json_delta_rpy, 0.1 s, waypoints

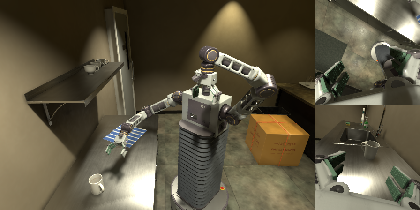R 761 -224 121, 80 45 -39, 46 -88 -9, 112. L 451 256 573, 0 0 -100, 0 -100 0, 112. Camera 1216 727 944, -62 -67 -41, -73 68 -3

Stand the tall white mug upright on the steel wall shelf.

{"right": {"position": {"x": 58.8, "y": 17.2, "z": -7.0}, "rotation": {"roll": -1.1, "pitch": -3.5, "yaw": -0.2}}, "left": {"position": {"x": 0.2, "y": -0.9, "z": -0.2}, "rotation": {"roll": -0.1, "pitch": 0.0, "yaw": 0.0}}}
